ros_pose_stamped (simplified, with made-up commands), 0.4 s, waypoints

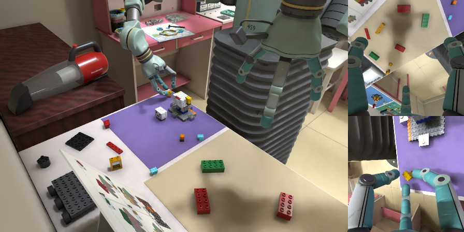R 366 -185 41, -44 30 -85, 70 -48 -53, 28, tips 0 -22 146, 19 11 147, -19 11 147. L 471 324 321, 0 0 -100, 0 -100 0, 142, tips 0 82 147, 71 -41 147, -71 -41 147. Base. Camera 860 542 577, -47 -64 -61, -82 57 2
right_pose: {position: {x: 0.3663, y: -0.1854, z: 0.0410}, orientation: {x: -0.849, y: -0.450, z: 0.129, w: 0.244}}
right_gripper: {position: 0.0285}
right_thumb: {thumb_x: 0.0000, thumb_y: -0.0223, thumb_z: 0.1464}
right_index: {index_x: 0.0193, index_y: 0.0112, index_z: 0.1469}
right_middle: {middle_x: -0.0193, middle_y: 0.0109, middle_z: 0.1469}
left_pose: {position: {x: 0.4712, y: 0.3236, z: 0.3209}, orientation: {x: 1.000, y: 0.000, z: 0.000, w: 0.001}}
left_gripper: {position: 0.1421}
left_thumb: {thumb_x: 0.0000, thumb_y: 0.0820, thumb_z: 0.1466}
left_index: {index_x: 0.0711, index_y: -0.0410, index_z: 0.1465}
left_middle: {middle_x: -0.0711, middle_y: -0.0410, middle_z: 0.1465}
base: {forward: 0.0000, left: 0.0000, turn_left: 0.000}

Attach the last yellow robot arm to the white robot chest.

right_pose: {position: {x: 0.3627, y: -0.1827, z: 0.0343}, orientation: {x: -0.849, y: -0.450, z: 0.129, w: 0.244}}
right_gripper: {position: 0.0289}
right_thumb: {thumb_x: 0.0000, thumb_y: -0.0226, thumb_z: 0.1472}
right_index: {index_x: 0.0189, index_y: 0.0107, index_z: 0.1466}
right_middle: {middle_x: -0.0195, middle_y: 0.0109, middle_z: 0.1469}
left_pose: {position: {x: 0.4711, y: 0.3234, z: 0.3209}, orientation: {x: 1.000, y: 0.000, z: 0.000, w: 0.001}}
